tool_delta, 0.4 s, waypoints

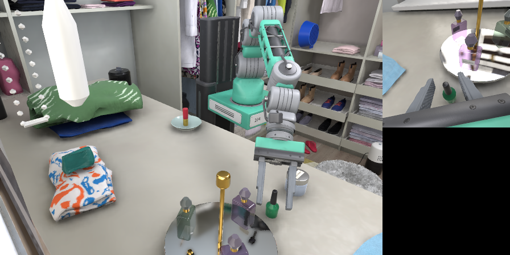R 181 423 461, -21 62 -75, -96 -1 26, 52. Camera 475, 0 45 89, 100 1 0

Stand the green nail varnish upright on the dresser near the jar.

R501500483500500500503
